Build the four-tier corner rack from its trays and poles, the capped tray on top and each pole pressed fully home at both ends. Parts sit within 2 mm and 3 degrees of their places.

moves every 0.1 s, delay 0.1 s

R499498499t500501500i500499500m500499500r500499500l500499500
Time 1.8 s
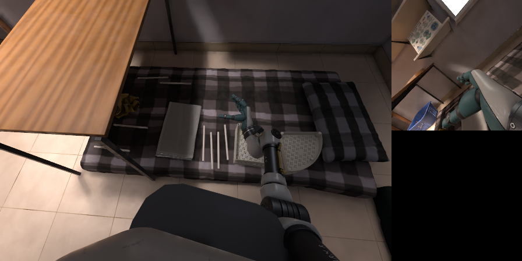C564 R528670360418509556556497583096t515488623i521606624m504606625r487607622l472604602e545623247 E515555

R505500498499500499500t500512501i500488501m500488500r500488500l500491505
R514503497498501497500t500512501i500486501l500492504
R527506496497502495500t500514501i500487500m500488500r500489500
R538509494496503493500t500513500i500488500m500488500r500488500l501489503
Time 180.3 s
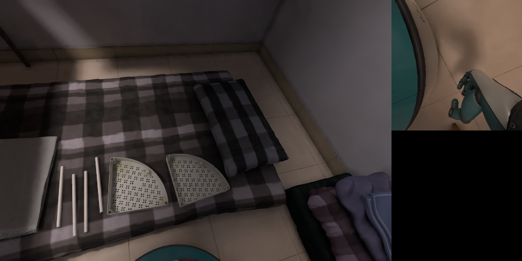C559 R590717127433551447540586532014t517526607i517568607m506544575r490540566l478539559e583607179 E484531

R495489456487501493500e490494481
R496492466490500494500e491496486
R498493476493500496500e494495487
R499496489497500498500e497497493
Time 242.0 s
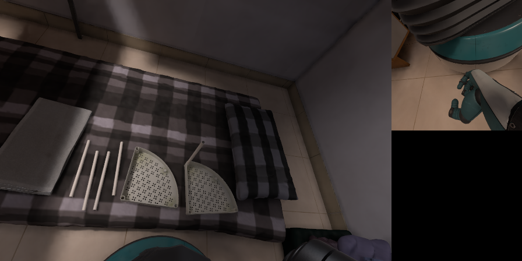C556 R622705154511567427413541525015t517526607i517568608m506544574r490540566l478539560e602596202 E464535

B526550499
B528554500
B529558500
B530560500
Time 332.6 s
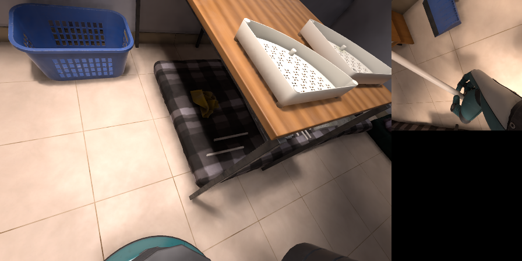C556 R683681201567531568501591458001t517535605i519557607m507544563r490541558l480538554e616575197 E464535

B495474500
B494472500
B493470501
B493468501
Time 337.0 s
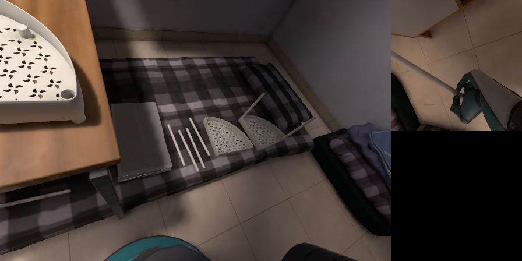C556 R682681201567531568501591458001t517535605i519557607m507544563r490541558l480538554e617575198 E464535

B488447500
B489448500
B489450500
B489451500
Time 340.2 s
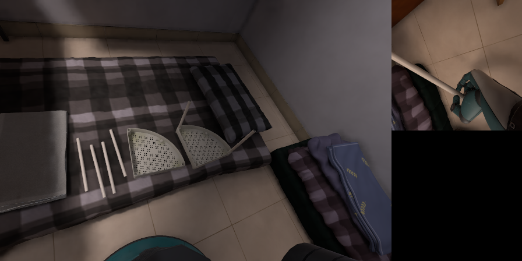C556 R682681201567531568501591458001t517535605i519557607m507544563r490541558l480538554e614575197 E464535

R498498502
R493499509503500501500
R487501519507500503500
R481502531512501505500
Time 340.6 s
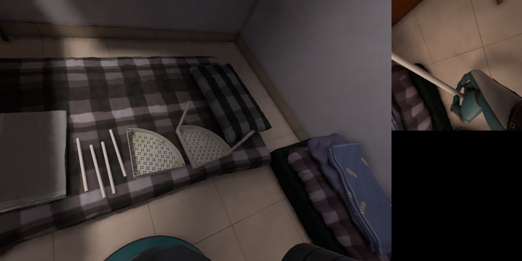C556 R681681204566530569500592461001t517535605i519557607m507544563r490541558l480538554e614575197 E464535

R476502540514501506500
R472500546516501508500
R471498549517502509500
R470496550517503509500
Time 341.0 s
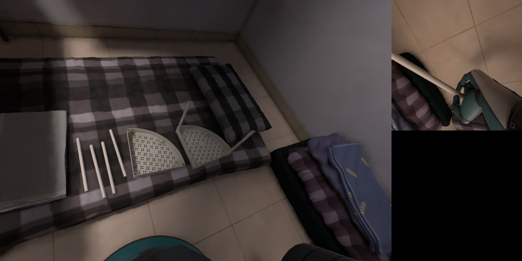C556 R671682221565522573490597480001t517535605i519557607m507544563r490541558l480538554e616573198 E464535

R469496551517503510500
R470494550516503510500
R470493550516503511500
R469492550515503512500
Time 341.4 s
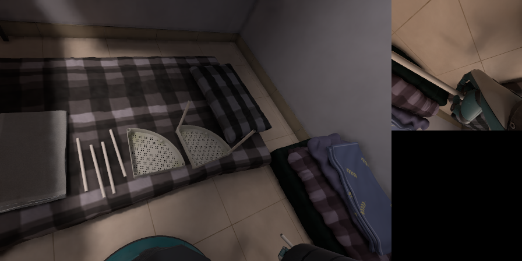C556 R659680242567513573476597504001t517535605i519557607m507544563r490541558l480538554e618572202 E464535

R468491549515503513500
R467490549515503514500
R466489547514503514500
R465488547513503515500
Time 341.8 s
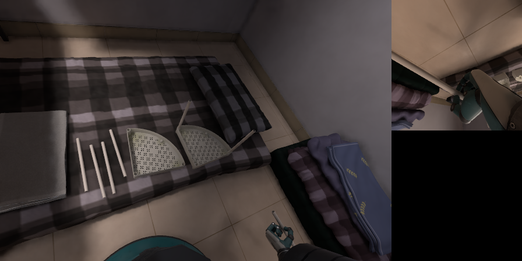C556 R646677263568511572459587526001t517535605i519557607m507544563r490541558l480538554e621572208 E464535

R465488545512503515500
R464487545512502516500
R463486544511502516500
R463485543510502517500
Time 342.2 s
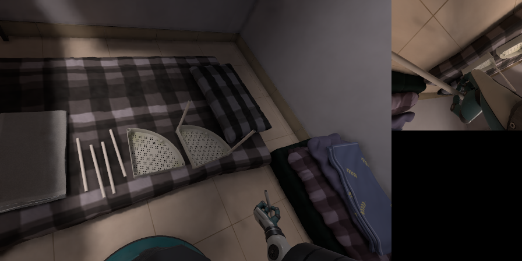C556 R632673282569513572443571542001t517535605i519557607m507544563r490541558l480538554e622573216 E464535

R462485543510502517500
R461484542509502518500
R461483541509502518500
R461482541508501518500
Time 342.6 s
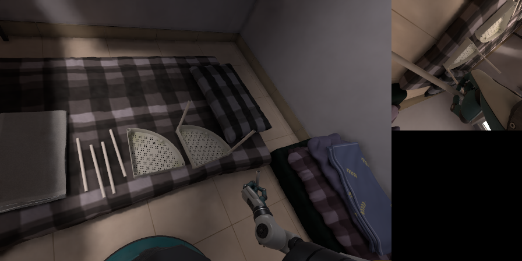C556 R616667299567521571429548552001t517535605i519557607m507544563r490541558l480538554e623574224 E464535

R461482541507501518500
R461481541506501518500
R462481541506502518500
R463482541504502518500
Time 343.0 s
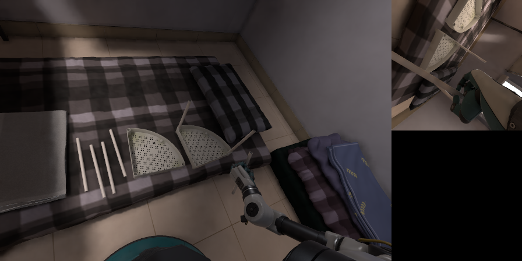C556 R601661317562531572422523557001t517535605i519557607m507544563r490541558l480538554e622578232 E464535

R464484543503503518500
R467490545501504517500
R470498545499504515500
R476511536498503512500
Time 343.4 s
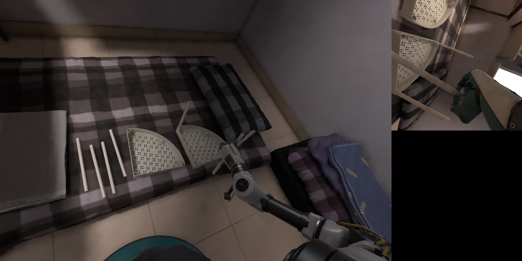C556 R586657335557543570422502562001t517535605i519557607m507544563r490541558l480538554e616589237 E464535

R483521524497502508500
R491526511497501504500
R495522505498501502500
R499513500
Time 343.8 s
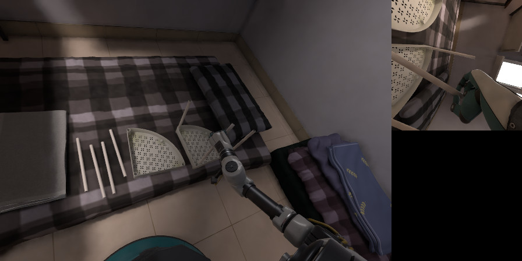C556 R580666345554551567424496565001t517535605i519557607m507544563r490541558l480538554e605602237 E464535

hold
hold
R500498499
hold
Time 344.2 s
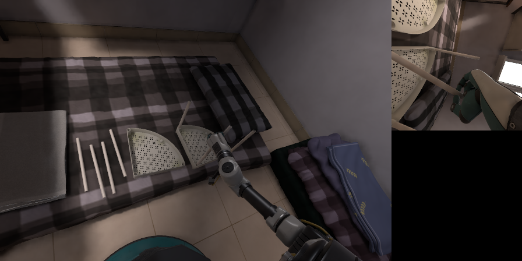C556 R580669345554552566424496565001t517535605i519557607m507544563r490541558l480538554e604602238 E464535

hold
R500502501
R501506502
R502508502
R501506502
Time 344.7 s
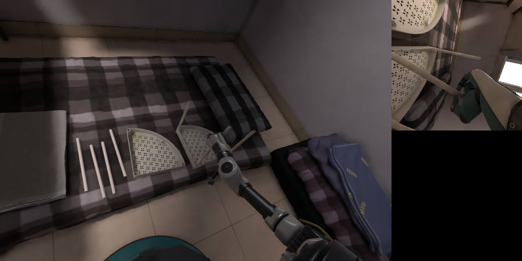C556 R581671345554552566424496565001t517535605i519557607m507544563r490541558l480538554e603604238 E464535

R501506501
R500505500
R500504499
R500502500500499500500
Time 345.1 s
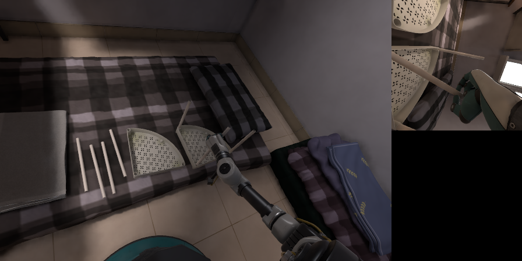C556 R581674346554552566424496565001t517535605i519557607m507544563r490541558l480538554e601605239 E464535

R501501501
R502499502
R502498502
R502498502
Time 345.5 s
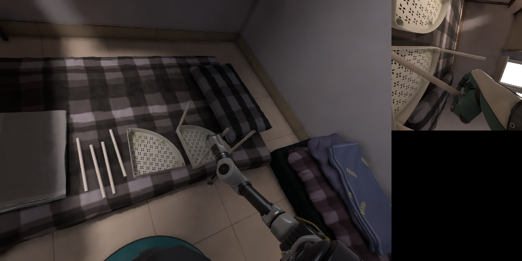C556 R581676346554552567423496564001t517535605i519557607m507544563r490541558l480538554e601605240 E464535

R498496498503500498500
R494494492506500495500
R491492487508500493500
R490492486509500493500
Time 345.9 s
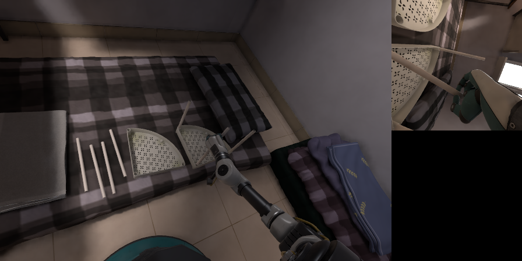C556 R580674345556546569423496564001t517535605i519557607m507544563r490541558l480538554e600606237 E464535

R488492486510500493500
R488493486510500493500
R489494485510500492500
R489495485510500492500
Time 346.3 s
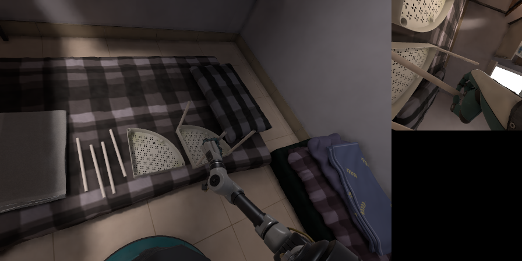C556 R576671340560530574423496564001t517535605i519557607m507544563r490541558l480538554e596610232 E464535

R490496486509500493500
R490496487508500494500
R491497488507500495500
R491498489507500495500
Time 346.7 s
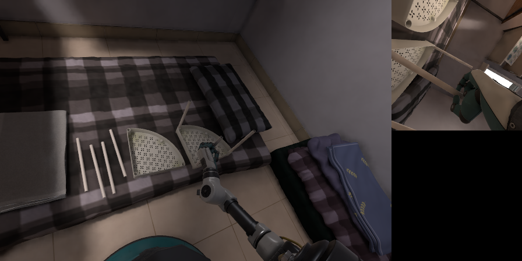C556 R572670334562515577423496563001t517535605i519557607m507544563r490541558l480538554e592613228 E464535

R492499491506500495500
R494499492505500496500
R496500493504500497500
R497500494
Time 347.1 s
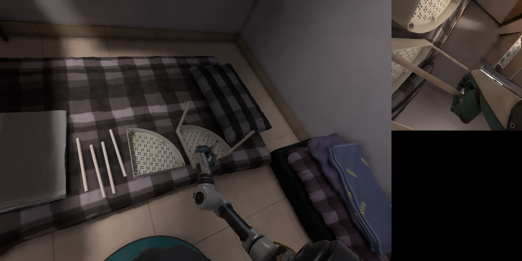C556 R569669331563504578422495563001t517535605i519557607m507544563r490541558l480538554e588615227 E464535

R498500497501500499500
hold
hold
hold
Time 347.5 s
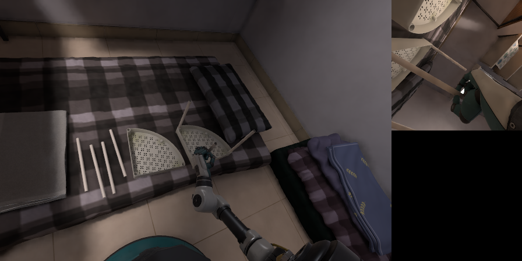C556 R568670330563502578422495563001t517535605i519557607m507544563r490541558l480538554e588615226 E464535

R501502499
R500505500500500501500
R500507500
R501509499
R502510498
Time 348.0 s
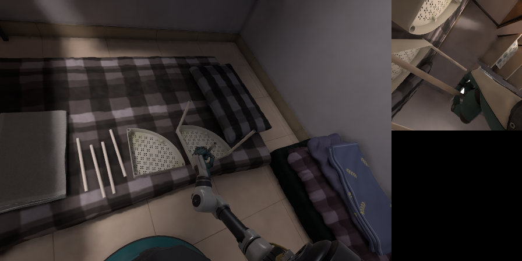C556 R568671331563502578422494563000t516536605i519557607m507544563r490541558l480538554e586616228 E464535

R501511498
R501512499
R501512499
hold
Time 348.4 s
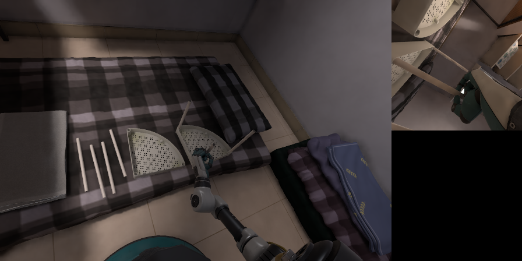C556 R568675331562502578422494562000t516536605i519558607m507544563r490541558l480538554e584617229 E464535

hold
R502502497
R502500498
R501500498
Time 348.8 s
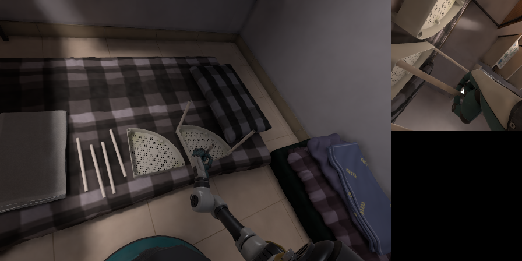C556 R568675331562502578422494562000t516536605i519558607m507544563r490541558l480538554e584617229 E464535

hold
hold
R502500498
R503500497
hold
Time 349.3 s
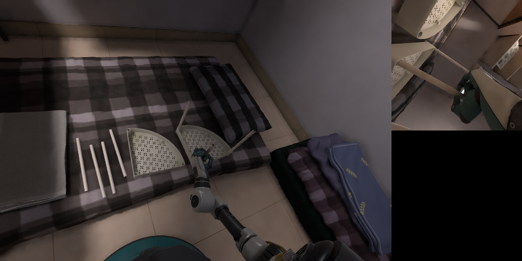C556 R568675330563502578422494563000t516536605i519558607m507544563r490541558l480538554e585617228 E464535

hold
hold
Rt502508496i502491495l499500500
Rt499500500i500499500l500500501
R501501499t500498500i499502500l501500500
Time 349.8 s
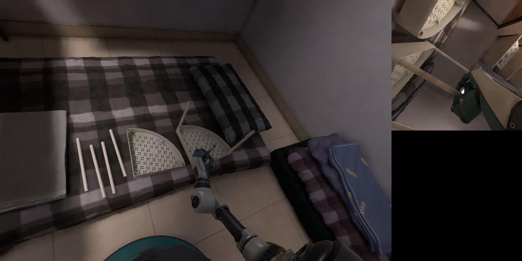C556 R568675330563502578422494563001t516535605i520558608m507544563r490541558l479538554e585617228 E464535

Rt500496500i499503499l501500500
Rt500489500i499510499m500499503r500500502l500500501
Rt500487500i498513499m500500506r500500504l500500503
Rt501493501i499508500m500499507
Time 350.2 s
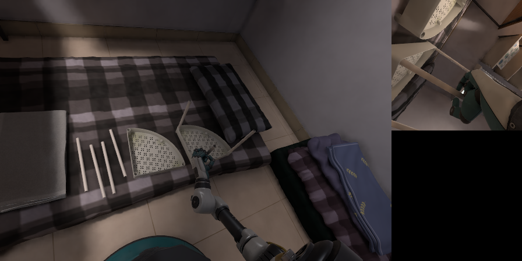C556 R568675330563503578422495563017t516524605i518569607m507544566r490541560l479538556e585617228 E464535

Rm500500506r500500502l500501503
Rm500500505r500500502l500501502
Rr500500502
R500498499r500500502l501500501
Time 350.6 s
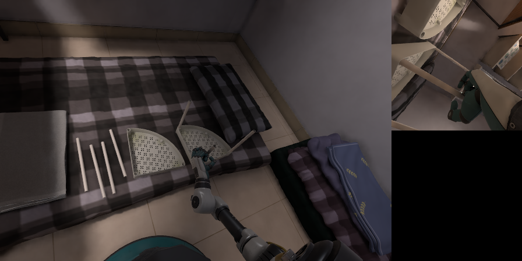C556 R568675330563503578422495563020t517522606i517571607m507544574r490541563l478539559e585617228 E464535

Rr500500502
Rr500500502
hold
R497498496r500499501
R492498489
R487496483
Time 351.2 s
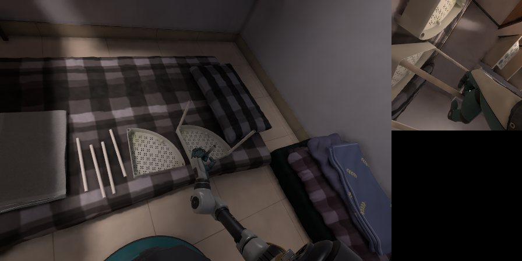C556 R567675328563503578422495563020t517523606i517571607m507544574r490540566l479538559e584617226 E464535

R485491480
R485484480
R486475482
R489472485
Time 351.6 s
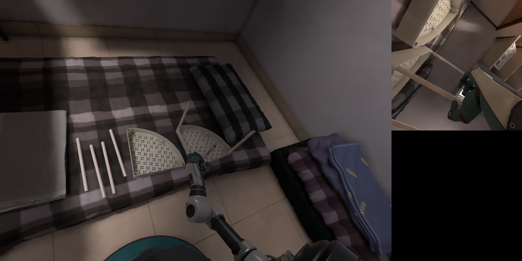C556 R561670320563503578422495563020t517523606i517571607m507544574r490540566l479538559e584616218 E464535

R492475488
R495483493
R497492497
R499497499
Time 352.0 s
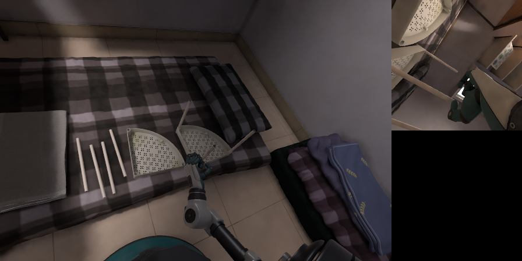C556 R558663317563503578422495563020t517523606i517571607m507544574r490540566l479538559e586614213 E464535

hold
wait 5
Rt500500501i499501502m500500501
Rt501495509i499508511m499501512r500499505l500500501
Rt501483516i501521517m498510532r499501525l502497512
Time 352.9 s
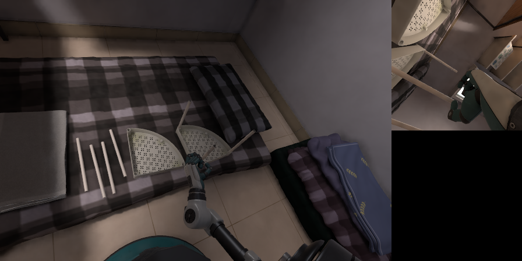C556 R558663317563503578422495563022t517521609i516574612m506543578r490539567l479538560e586614213 E464535

Rt501472515i503527513m498539546r497527550l499510538
R500498499t499473507i504520505m498559535r497557548l493542546
Rt498483500i503509500m500549515r499556527l491563528
Rt497493498i502505499m500522501r500535505l495549504
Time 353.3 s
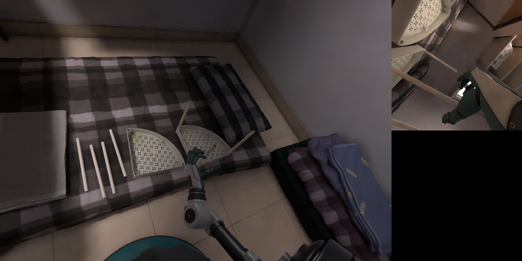C556 R558663317563503578422495563095t517490624i520602625m504598625r487589624l473578610e586614213 E464535

Rm500508500r500518498l500522495
Rt499499500l501509496
Rl500505498
Rl499504498
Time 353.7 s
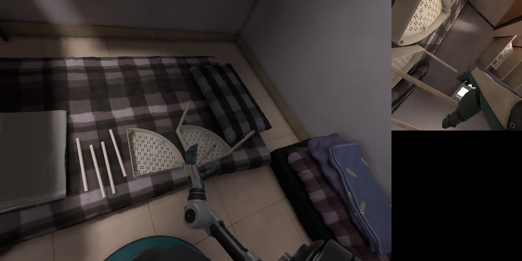C556 R558663317563503578422495563096t515488623i521605624m504606625r487606622l472603603e586614213 E464535

hold
hold
R494491505503500503500t500511501i500484501m500488500r500489500l500491505
R486484511505500506500r500488500l501491505
R478474518508500510500t500514500i500487500m500489499r500489500l501491504
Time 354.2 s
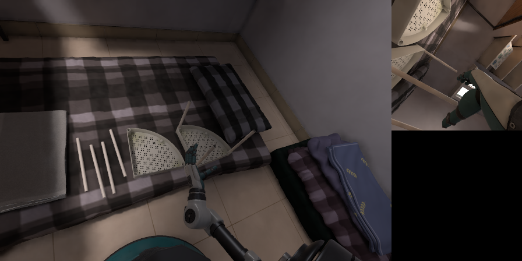C556 R557661318562502578422491562087t515495624i521595626m504599626r487600622l472599605e585615214 E464535

R474468521510500513500t500512500i500488500m500488500r500489500l501490503
R471461524512499514500t500513500i500487500m500488500r500489500l500488502
R471458524512499515500t500514500i500488500m500488500r500489500l499489500
R471454525513499515500t500511500i500495500m500489500r500488500
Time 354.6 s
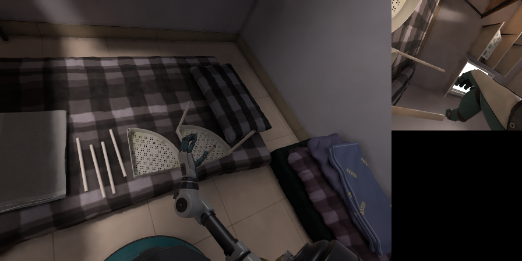C556 R546648328562502579426469559055t515510624i521579625m504584625r487585622l473583610e579619220 E464535

R473454524513500515500t500502500m500499500l500496499
R476453524513500515500t501513498i500491499m500497499l500498500
R478452525514500515500t500502500i500498500m500499500
R481451527514501515500t501513498i500493499m500493499
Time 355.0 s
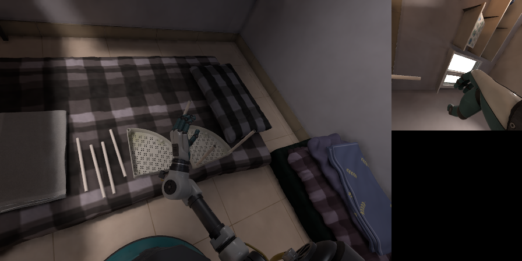C556 R536629338561501579435443551036t516523624i521571625m504577625r487575622l472577609e570623228 E464535

R484452529513502515500t499496501i500504501m500498501
R489453534511504514500
R494455538510507513500
R499456541508510514500t500497500
